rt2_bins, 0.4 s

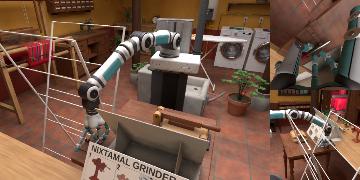R 756 -199 33, 1 11 -99, 11 99 11, 25, tips 0 -20 147, 112 -36 129, 12 17 147, -12 17 147, -113 -36 129. Base. Camera 1343 195 649, -84 -30 -45, -33 94 0

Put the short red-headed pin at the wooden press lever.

0 128 129 124 128 128 128 230 128 127 128 129 128 128 128 128 128 128 127 128 128 127 128 128 128 128
